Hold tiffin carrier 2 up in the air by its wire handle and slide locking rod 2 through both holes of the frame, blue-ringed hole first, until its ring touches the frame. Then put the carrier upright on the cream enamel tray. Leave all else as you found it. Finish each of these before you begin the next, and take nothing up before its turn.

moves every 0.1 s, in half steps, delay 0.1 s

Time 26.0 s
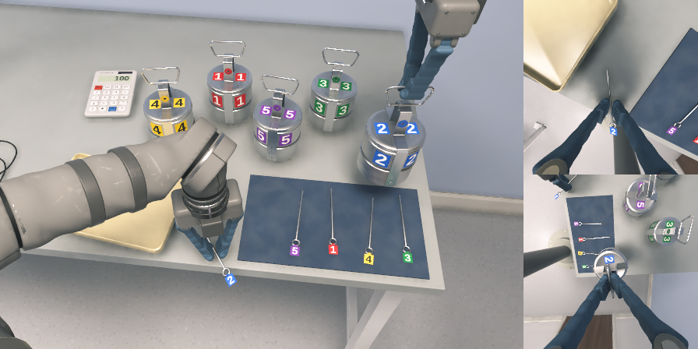C551 R554605375500600500500500600000e626546333 L479669344500600500597500523005e419581290

L495506493500504500522
L497506496
hold
hold
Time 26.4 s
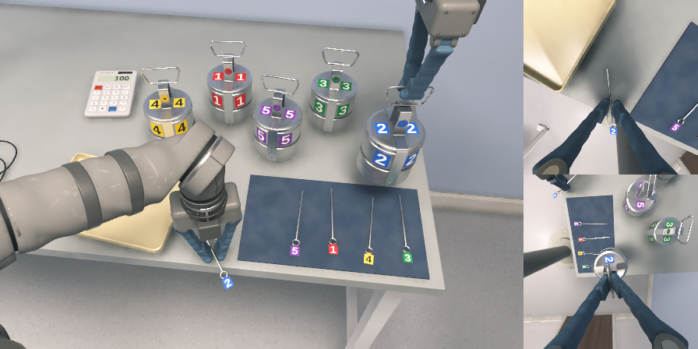C551 R554605375500600500500500600000e626546333 L479669343500600500598500520009e419580289

hold
hold
L492508497
L492500497
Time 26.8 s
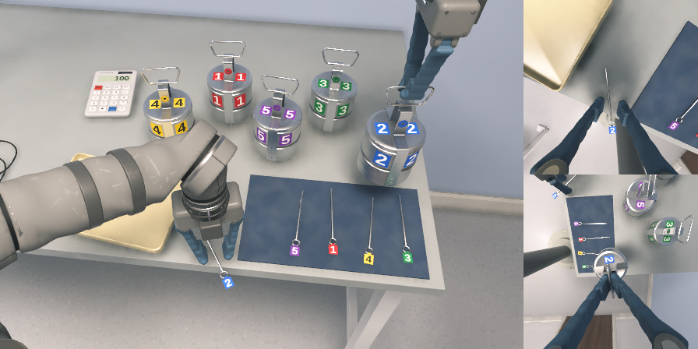C551 R555605375500600500500500600000e626546333 L479668343500600500598500519027e419580290

L495492493500496500500
L505488478500482500500
L519486464500470500500
L526490455500462500500
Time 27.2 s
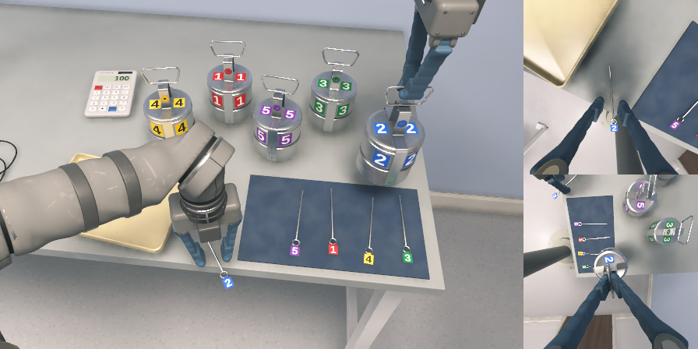C551 R554605375500600500500500600000e626546333 L479667341500600500597500524028e418580289

L526494455500464500500
L519498466500472500500
L513498478
hold
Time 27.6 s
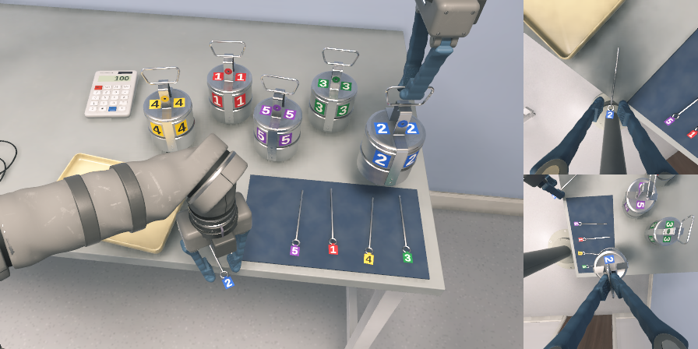C551 R554605375500600500500500600000e626546333 L483666335500600500591500541028e417581287

hold
hold
hold
L503502496503498492500
L505504493506498485500
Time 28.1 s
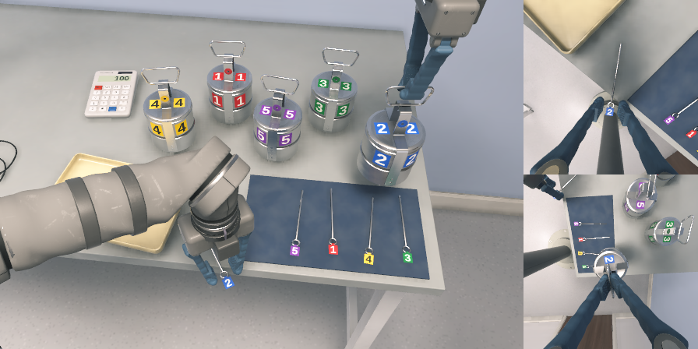C551 R554605375500600500500500600000e626546333 L483666334500600500590500543028e417581287

L508508487512498473500
L510508483517500464500
L510510485522500459500
L507508491524500455500
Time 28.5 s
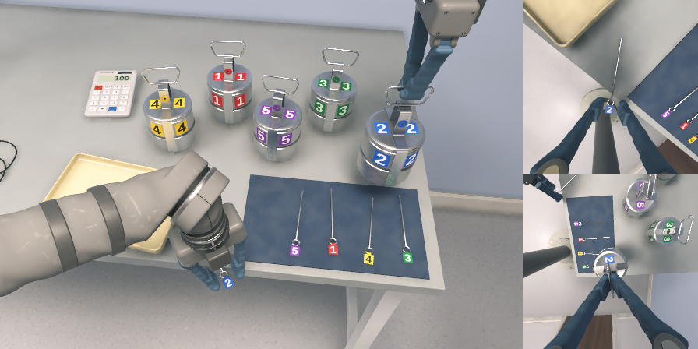C551 R554605375500600500500500600000e626546333 L485668332514599506589485543028e413582280

L506508497524498453500
L504506499523498453500
L504506501523498451500
L502504502523498453500
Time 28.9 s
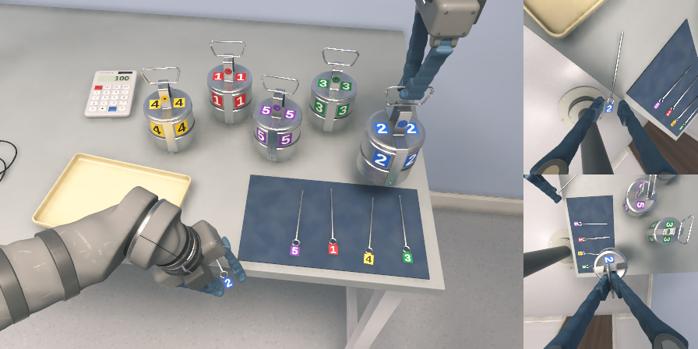C551 R554605375500600500500500600000e626546333 L486669331537591518582459540028e407583265

L500504502522498459500
L497502504518498468500
L497502504513498480500
hold
